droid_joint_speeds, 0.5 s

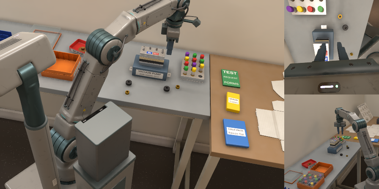R joints 87 25 -8 62 3 94 47, 39 -538 174, -1 1 -100, -63 78 1, 30. Torso joints 307. Base. Camera -530 354 931, 43 -56 -70, -73 -67 9

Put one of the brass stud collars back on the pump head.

[0.25, 0.05, 0.03, 0.39, 0.00, -0.44, -0.43, 0.73, -0.001, 0.000, 0.000, 0.000]
